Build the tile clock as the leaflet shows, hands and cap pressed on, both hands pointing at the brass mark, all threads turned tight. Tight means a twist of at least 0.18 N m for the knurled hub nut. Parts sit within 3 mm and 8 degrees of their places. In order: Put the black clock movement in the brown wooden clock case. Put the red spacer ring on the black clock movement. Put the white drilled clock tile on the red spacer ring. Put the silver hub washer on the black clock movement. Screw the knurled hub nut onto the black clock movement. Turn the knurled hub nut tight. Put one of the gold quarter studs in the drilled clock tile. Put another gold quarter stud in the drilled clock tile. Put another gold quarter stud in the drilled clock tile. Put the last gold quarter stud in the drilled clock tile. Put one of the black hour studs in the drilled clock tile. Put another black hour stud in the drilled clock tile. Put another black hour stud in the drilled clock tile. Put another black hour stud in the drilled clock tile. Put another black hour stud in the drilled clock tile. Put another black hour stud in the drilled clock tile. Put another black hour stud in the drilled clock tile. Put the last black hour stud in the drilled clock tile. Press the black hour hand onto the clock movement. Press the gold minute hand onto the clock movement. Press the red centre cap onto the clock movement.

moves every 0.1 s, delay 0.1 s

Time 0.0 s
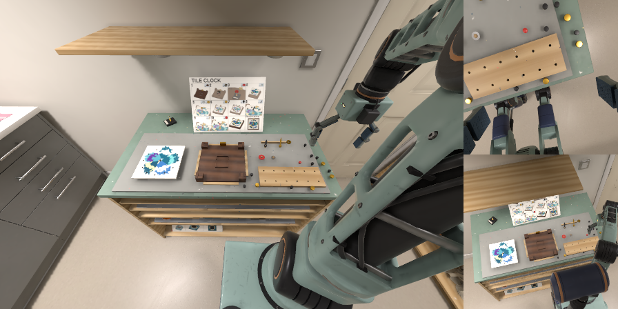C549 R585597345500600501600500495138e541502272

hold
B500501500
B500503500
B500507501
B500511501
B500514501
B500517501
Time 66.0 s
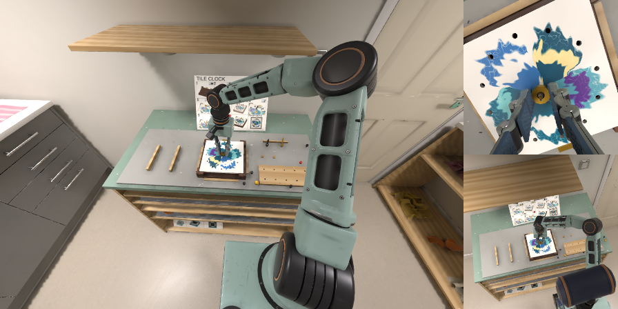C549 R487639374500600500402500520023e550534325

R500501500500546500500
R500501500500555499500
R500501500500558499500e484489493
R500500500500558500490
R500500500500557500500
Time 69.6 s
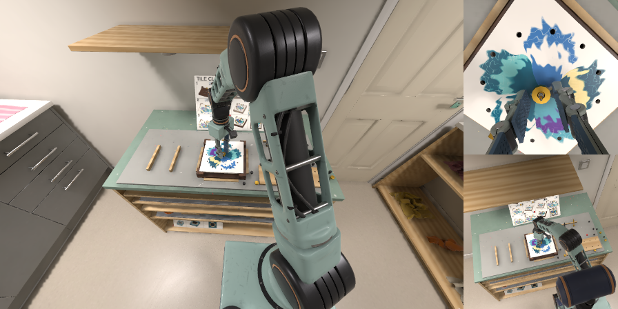C549 R487640374500600500446500416034e511519307

R500500500499443500500
R500500500499443500500
R500500500499443501500e518502507
R500500500499442501500
R500500500500442500500
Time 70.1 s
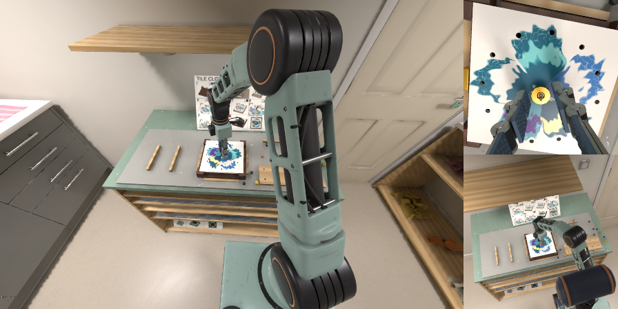C549 R487640374500600500548499412034e518520310

R499500500500443500500
R500500500499443500500
R500501500499443501500
R500501500499443501500
R500500500500442500500e518505508
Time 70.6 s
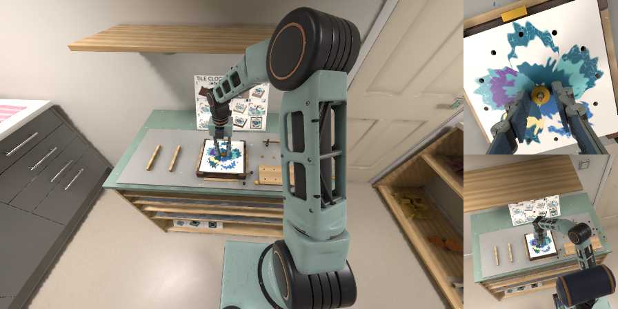C549 R487640374500600500600500502034e526521313

R500500500500442500500
R500500499499443500500
R500500500499442500500
R500500500500442500500
R500500500500442500500
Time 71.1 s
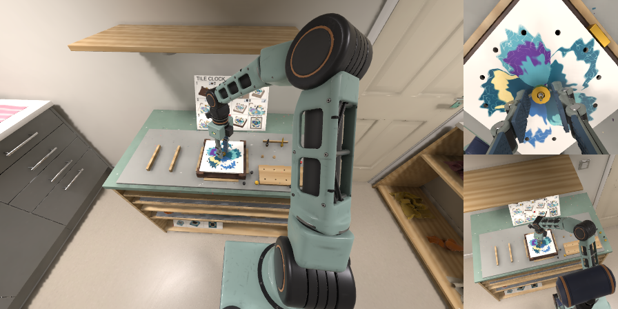C549 R487640374501600500544500590034e535524317

R499500500499442501500
R500501500499443501500e520512510
R501501500500443500500
R500500500500443500500
R499500500500443500500
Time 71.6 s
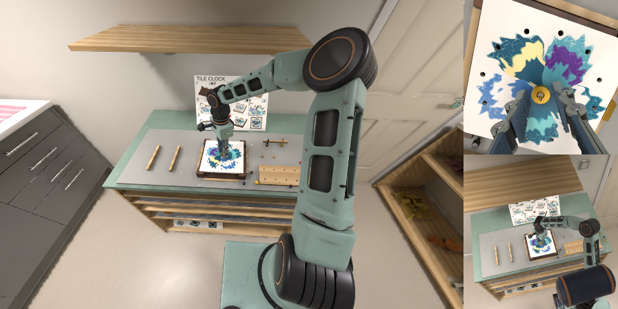C549 R487640374500600500440500580034e544529322

R500500500500447500500e517514509
R500500500500467500500
R500500500500488500500
hold
hold
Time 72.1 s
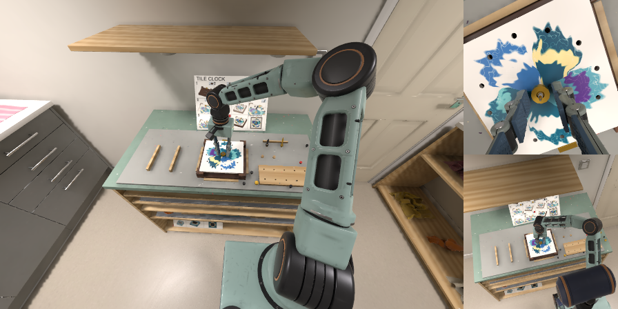C549 R487640374500600500402500519034e551534325

hold
hold
R500500500500501500481
hold
hold
hold
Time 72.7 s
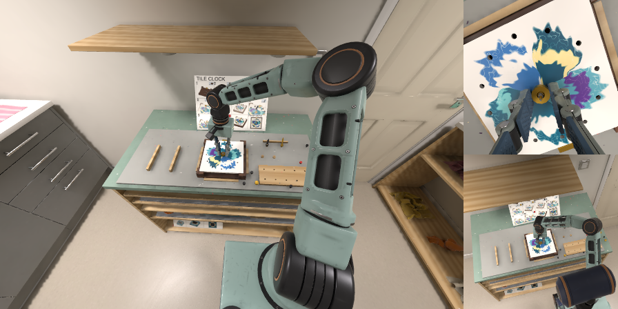C549 R487640374500600500402500520025e550534325

hold
hold
R500500500500513500500
R500500500500536500500
R500500500500552500500
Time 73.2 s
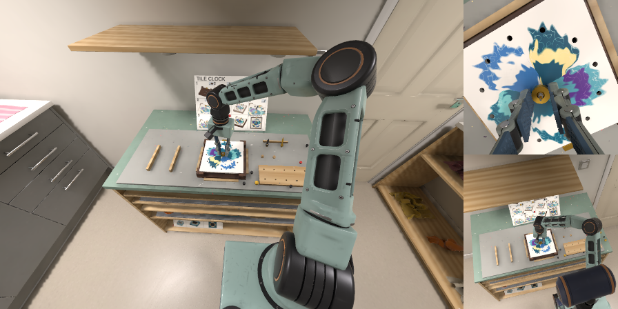C549 R487640374500600500406500535024e550534325

R500500500500557500500
R500501500500557500500
R500501499500558500500
R500501499500557499500e484491492
R500501499500557499500
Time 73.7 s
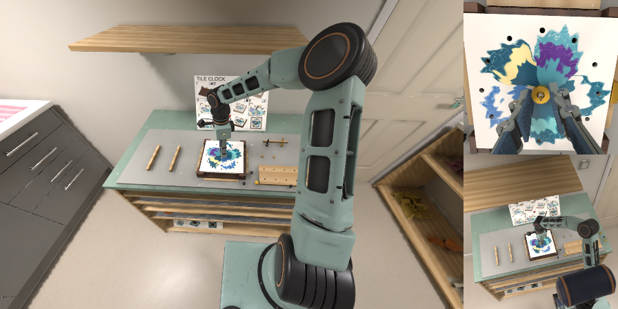C549 R487640374500600500486500599024e541527320

R500501499500558499500
R500501499500558499500
R500501500500558499500
R500501500500557499500
R500501499501558499500
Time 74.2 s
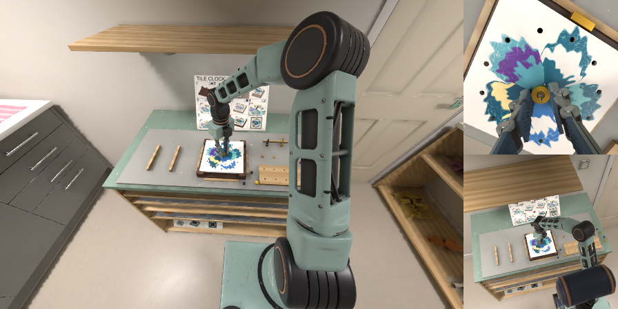C549 R487640374500600500574500567024e532523316

R500501499501557499500e487496494
R500501500500557499500
R500501500500558500500
R500501500500558499500
R500501500500558499500
